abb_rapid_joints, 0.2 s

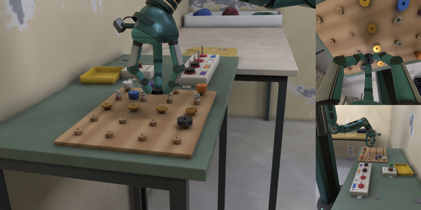R joints -36 -5 113 17 -71 154, 329 219 84, 0 1 -100, -48 -88 -1, 26, tips 0 -21 152, 19 11 152, -19 11 153. Torso joints 828. Base. Camera -68 785 292, 54 -77 -34, -83 -56 -4
MoveAbsJ [-35.8,-5.3,112.6,17.4,-70.5,154.1], vmax, fine, tool0;
g_MoveTo 26.0;
Set_thumb [0.0,-20.6,152.2];
Set_index [18.8,10.9,152.4];
Set_middle [-18.7,10.8,152.6];
Set_torso [828.2];
Set_base [0.0,0.0,0.0];

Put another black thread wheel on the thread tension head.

MoveAbsJ [-26.0,-6.7,117.4,20.7,-76.2,148.9], vmax, fine, tool0;
g_MoveTo 11.1;
Set_thumb [0.0,-17.5,150.9];
Set_index [14.6,8.3,150.7];
Set_middle [-14.1,8.3,150.6];
